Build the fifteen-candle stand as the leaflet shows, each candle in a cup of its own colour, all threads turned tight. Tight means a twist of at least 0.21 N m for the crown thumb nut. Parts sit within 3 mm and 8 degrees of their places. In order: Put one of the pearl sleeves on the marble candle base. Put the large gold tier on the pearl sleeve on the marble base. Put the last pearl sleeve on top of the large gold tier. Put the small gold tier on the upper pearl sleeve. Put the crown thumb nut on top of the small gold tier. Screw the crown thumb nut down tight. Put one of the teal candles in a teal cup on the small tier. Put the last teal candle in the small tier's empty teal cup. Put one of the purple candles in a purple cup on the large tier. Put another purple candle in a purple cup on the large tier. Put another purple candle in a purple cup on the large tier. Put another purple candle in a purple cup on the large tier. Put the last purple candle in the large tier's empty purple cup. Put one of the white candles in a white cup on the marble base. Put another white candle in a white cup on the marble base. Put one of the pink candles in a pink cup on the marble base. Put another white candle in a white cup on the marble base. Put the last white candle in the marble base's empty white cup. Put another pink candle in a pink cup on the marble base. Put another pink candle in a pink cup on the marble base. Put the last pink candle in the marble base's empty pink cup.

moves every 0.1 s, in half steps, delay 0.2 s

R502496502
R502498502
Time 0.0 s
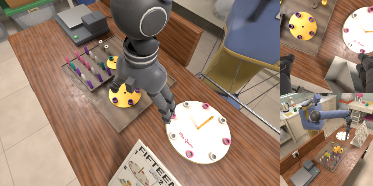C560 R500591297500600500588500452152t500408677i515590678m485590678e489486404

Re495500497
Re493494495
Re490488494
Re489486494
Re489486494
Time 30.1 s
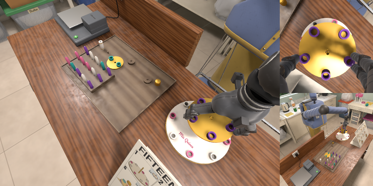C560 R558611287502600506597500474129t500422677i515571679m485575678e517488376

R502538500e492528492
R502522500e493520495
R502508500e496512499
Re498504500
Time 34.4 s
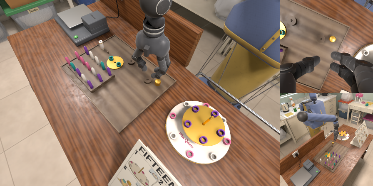C560 R507609343501600503588500453023t500475676i515520677m485520677e496486443

R444512563500508502500e492522567
R444512563500508502500e494522567
R444512562498508502500e498518564
R444512563500508502500e500518564
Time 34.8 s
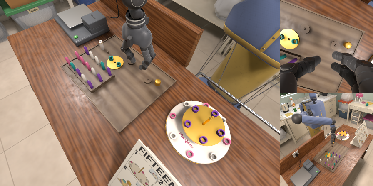C560 R494612357502600502585500448026t500475677i515524678m485524678e495490458

R446512563500508502500e501520561
R444512563500508502500e503518559
R444510563500506502500
R446512563500508502500
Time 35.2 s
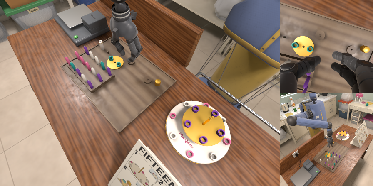C560 R482615372501600502582500443027t500475677i515524678m485524678e496493472

R446514563500508502500
R444512563500508502500e505522552
R444512563500508502500e507520550
R446510563498508502500e508518545
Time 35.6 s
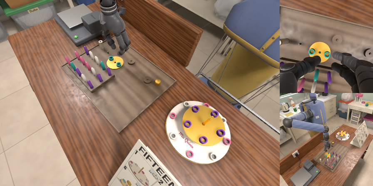C560 R469619386501600501579500438027t500475677i515524678m485524678e497498484

R446512563500508502500e508518543
R444510563500508502500e507520539
R444512563500508502500e506522538
R448510561500506502500e508518535
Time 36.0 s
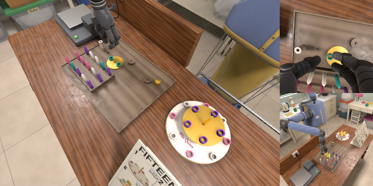C560 R457622400501600500575500434027t500475677i515524678m485524678e499501493

R452508554500506502500e506516527
R464506541500506502500e501516516
R477504526e500512510
R490500512e498508502
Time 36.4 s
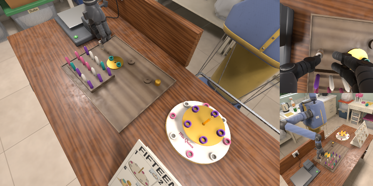C560 R446625412501600500571500430027t500475677i515524678m485524678e500504500

Re498506500
hold
hold
hold
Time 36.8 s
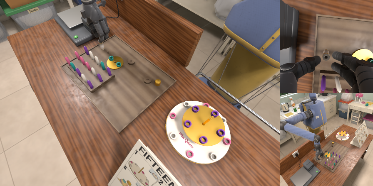C560 R445625414500600500571500430027t500475677i515524678m485524678e500505501

hold
hold
R503494497
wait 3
R498518502
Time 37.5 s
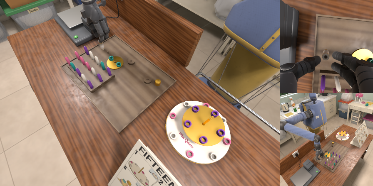C560 R445625413500600500571500430027t500475677i515524678m485524678e500505500

R497540503t500505500i500496500m500496500
R498546500i500495500m500495500
R500534498t500505500i500495500m500495500e491540504
R502518500t500505500i500495500m500495500e494538510
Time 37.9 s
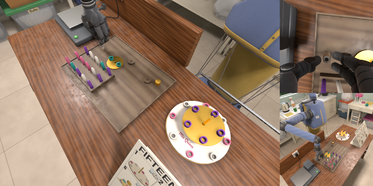C560 R444632414500600501571500430020t500478677i515521678m485521678e499508499

Rt500505500i500495500m500495500
Rt500505500i500495500m500495500
Rt500502499i500499499m500499499
Rt500504497i500497498m500497498
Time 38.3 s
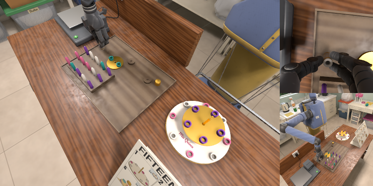C560 R444635414500600500571500430012t500482677i515516679m485517679e498512501

Rt500507497i500496498m500495498
Rt500508497i500495498m500494498
R502492500
R502476500t500504498i500497499m500495498
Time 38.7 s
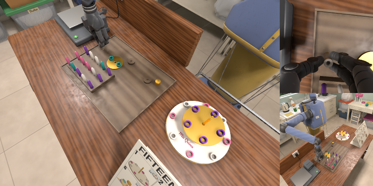C560 R444635414500600500571500430010t500484676i515516678m485517678e498512501

R505460497t500504499
R517452484
R530452469
R550460448e497476478
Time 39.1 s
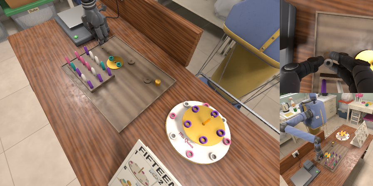C560 R445628412500600500571500430010t500483676i515516678m485516678e499510501

R565466430500502500500e493468461
R571468423e492466455
R573470422t500505498e492474453
R573472424t500506498i500496499e490482453
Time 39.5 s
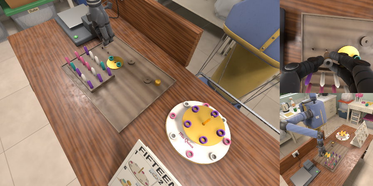C560 R457621399499600500571501429010t500483677i515516678m485516678e498503494

R571476425t500505498i500497499e489486451
R573476424t500506498i500496499e490482447
R573476422t500507497m500494498
R573474422
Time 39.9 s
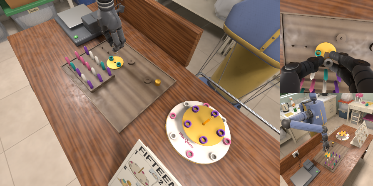C560 R472616382499600500571501429010t500484676i515516678m485516678e497498483

R573476422500502498500e492484434
R573476424i500495498e494482434
R573476424e496484433
R573478422t500505498i500496498m500495498e497486431
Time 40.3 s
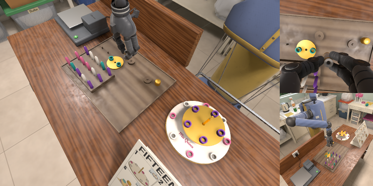C560 R488611365499600500570501428010t500484676i515516678m485516678e495493468

R571476423t500504498i500497499e500486424
R571476423e501486428
R573476422m500496499e504488423
R573476422e506488423
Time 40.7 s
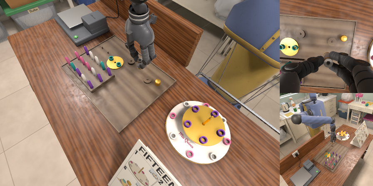C560 R503606348499600500570501429010t500483676i515516677m485516678e495488451

R573478422500502500500e509488418
R573478422e514482417
R573478424e523472419
R573474424e525474421
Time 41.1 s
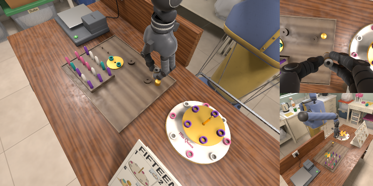C560 R518602331499600500569501428010t500484676i515516678m485517678e498484432

R573476422e524484421
R571478423e523492419
R573478422e527492418
R573478422e529494420
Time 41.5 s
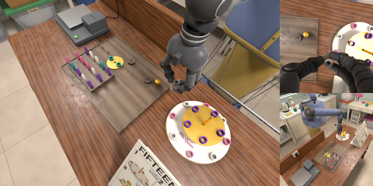C560 R534597314499600500569501428010t500484676i515516678m485517678e504479414

R573480422e533496419
R571484423e534498421
R568488428498502500500e535500425
R553496445e526506441
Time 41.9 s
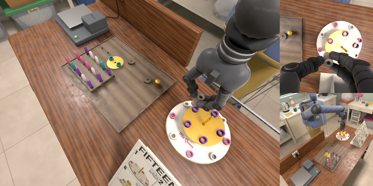C560 R549594298500600500569501428010t500484676i515516678m485517678e512477395

R535504464e514510462
R517504484500500498500
R507500494
R504498499
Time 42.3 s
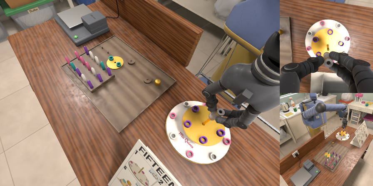C560 R557594289500600500568501427010t500484676i515516678m485517678e517477386

hold
hold
hold
R508502510493500497500
R515508519488500492500
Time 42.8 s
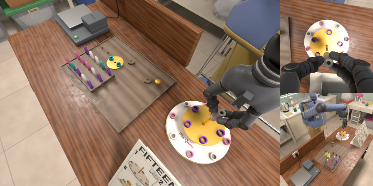C560 R557594289500600500569500427010t500484676i515516678m485517678e517477385

R510514518t500504499m500495498
R506518509495500497500
R506518501498500498500
R504522499
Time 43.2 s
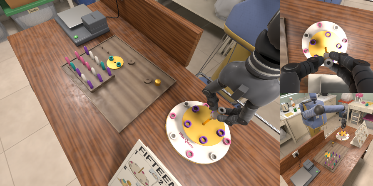C560 R559597292504600495569494427010t500483676i515516678m485516678e511482392

R502538500
R502556500e491534486
R502566500e490538482
R504564499e488542484
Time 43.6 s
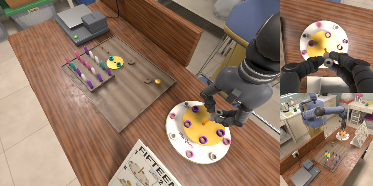C560 R559604292504600494568493427010t500483676i515516678m485516678e509487390

R502548502t500505498m500495498
R504530501t500506498
R504510501i500496499
Rt500504499i500498500m500496499
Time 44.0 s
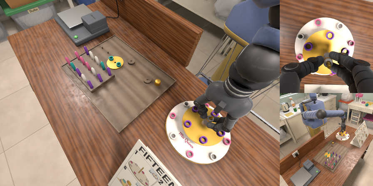C560 R559616292504600494568493427010t500483676i515516678m485516677e507494387

Ri500497499
Rt500505498i500496499m500494498
Rt500504499i500497499m500495499
Rt500501500i500499500m500499500
R502496500t500499500i500501500m500501500
Rt500498500i500503500m500502500
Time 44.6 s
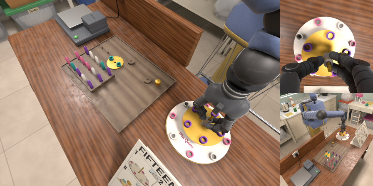C560 R559617292504600494568493427010t500483676i515515678m485516678e507494387

Rt500497500i500504500m500504500
Rt500496500i500505500m500504500
Rt500494500i500505500m500505500
R504492499i500504500
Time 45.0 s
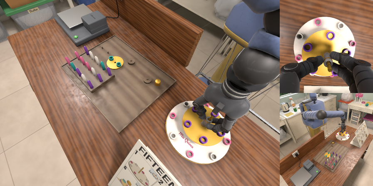C560 R559617292504600494568493427016t500481677i515519678m485519678e507494387

R504484499t500496500i500503500m500503500
R502466500t500490500i500510500m500510500
R498448502t500482500i500518500m500518500
R490426510t500476500i500524500m500524500e506456529
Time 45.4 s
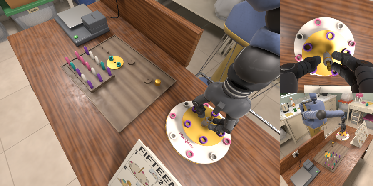C560 R559615292504600494568493427027t500475677i515524678m485524678e508492388

R478418523t500474500i500526500m500526500e504450544
R459448544502500502500i500519500m500519500e489470560
R440494562e472498570
R429520569e465514575
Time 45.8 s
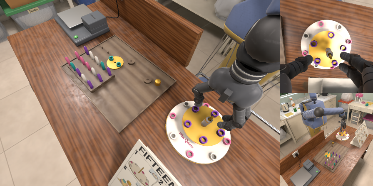C560 R555600296504600493568493427083t500446677i515551678m485552679e507483398

R427524569502498500500e466516577
R430524573502498502500t500499500
R432524572
R430524571502500502500e476518575
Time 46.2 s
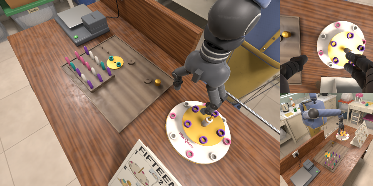C560 R539604311504600494569493428095t500441677i515558678m485558678e500485415

R430524571e481516572
R430522571502500502500e483518571
R430524571503500503500e483520573
R430524571e487520570
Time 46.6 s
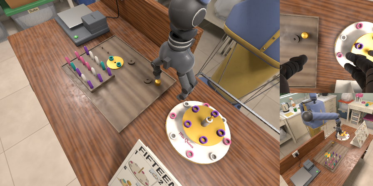C560 R523610327503600496569495428095t500440677i515558678m485558678e496489432

R430524571502500502500e489520572
R430522571502500502500e491522570
R430522571e493522569
R430524571503500503500e494522567
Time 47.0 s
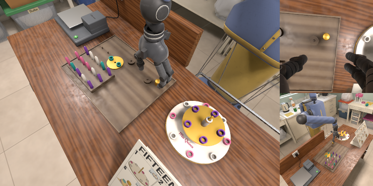C560 R507616343503600497569496428095t500440677i515558678m485558678e493493449

R430524571e497522562
R429524569e499522562
R428522571502500502500e499522562
R430524571e500522557
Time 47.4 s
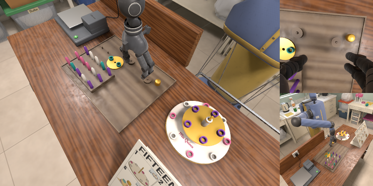C560 R491621358502600498569497428095t500440677i515558678m485558678e493497463

R430524571503500503500e501522553
R431522568e503522551
R436520563e504520544
R450516552
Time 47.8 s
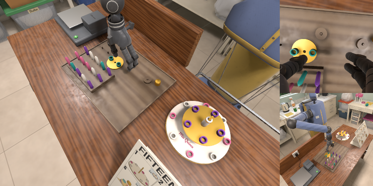C560 R475627374501600499570499428095t500440677i515558678m485558678e493501476

R467510534
R483502518
hold
R504496499500498502500
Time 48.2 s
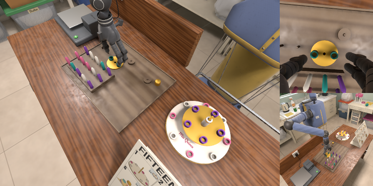C560 R465631384501600499570499428095t500440677i515558678m485558678e494504481

hold
hold
R502518500
R504536499t500504500i500496500m500497500
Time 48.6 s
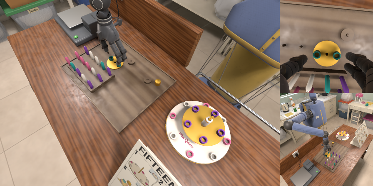C560 R465631385500600499570500429095t500440677i515558678m485558678e494504482

R504540499t500505500i500495500m500496500e489536494
R502532498m500496500e488546503
R502518500t500503500i500495500m500496500e491540506
Ri500495500m500496500
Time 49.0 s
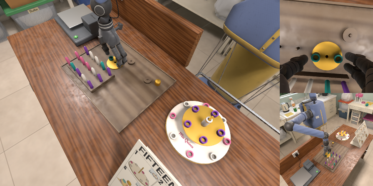C560 R465638385500600500570500429088t500444677i515554678m485555678e492510481

Rt500504500i500495500m500495500
Rt500504500i500495500m500495500
Rt500499500i500500499m500495500
Rt500502500i500498500m500498500
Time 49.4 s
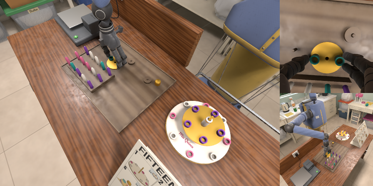C560 R465640385500600500570500429081t500447677i515550678m485551678e492512481

Rt500509499i500494499m500495499
R502494500t500516498i500490499m500491499
R502476500t500516498i500489499m500489499
R505456497t500517498i500488499m500486498
R514440489i500488499
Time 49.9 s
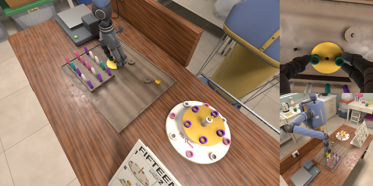C560 R465638385500600500570500429077t500449676i515547678m485550678e492512482

R526430478m500485498e507464486
R546432457e507450466
R561440442e504452452
R571452433502500500500e498466445
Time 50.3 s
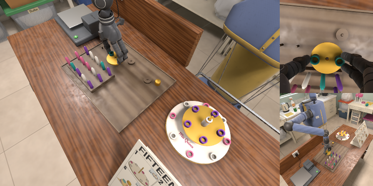C560 R470625380500600499570500429076t500449676i515546678m485549678e494503480

R575460430e496478444
R576466428e497480439
R578470427e498482435
R578472427e497484433
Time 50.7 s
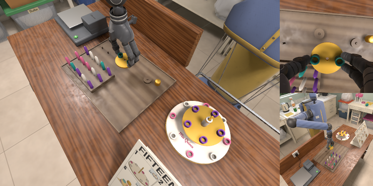C560 R486617364499600500570500429076t500449676i515546678m485549678e494496467

R578474427e499484431
R578474427e502484428
R578476427500502500500e504488425
R578476427e506488423
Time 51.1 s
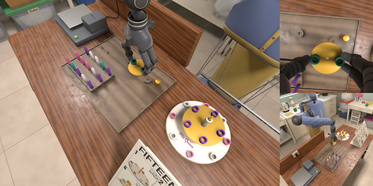C560 R502611348499600500570500429076t500449676i515546678m485549678e494491451

R578476427e507488423
R578476425e511488422
R578476425e515488421
R578476427e517490420
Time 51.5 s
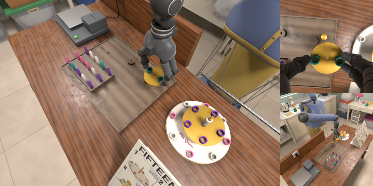C560 R519607332499600500569501428076t500449676i515546678m485549678e496487432

R578476427e519490420
R578478427e523490419
R580478427500502498500e527492418
R578478427e529494420
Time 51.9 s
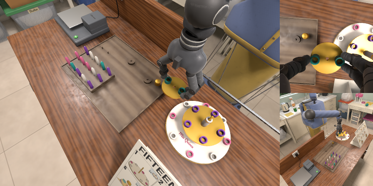C560 R535602316499600500569501428076t500449676i515546678m485549678e502484414

R578480427e531494419
R576484428e537492418
R573488431e544482423
R558496446e536490441
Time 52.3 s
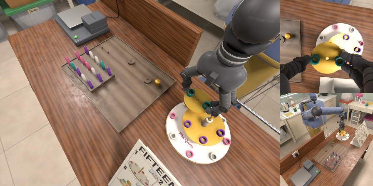C560 R552599300500600501569500427076t500449676i515546678m485549678e510481395

R539502465e520502461
R519504485
hold
hold
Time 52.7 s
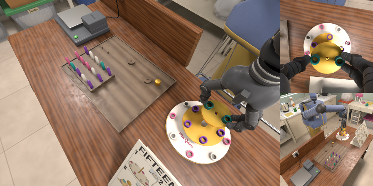C560 R560599292500600500569500427076t500449676i515546678m485549678e515479385

hold
R497506497500500498500
R492514493497498497500
R495518495
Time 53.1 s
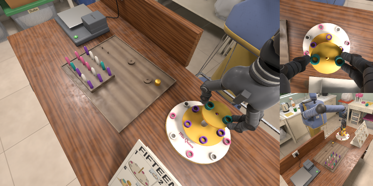C560 R560600292501600500569499427076t500449676i515546678m485549678e515480386

R500518500
R502522502
R504524499
R502524500
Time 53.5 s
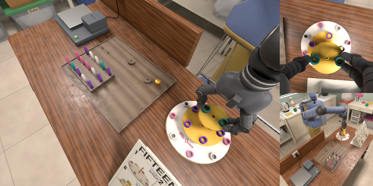C560 R559604291502600499569498428076t500449676i515546678m485549678e513484386

R502520500
R502512500
hold
hold
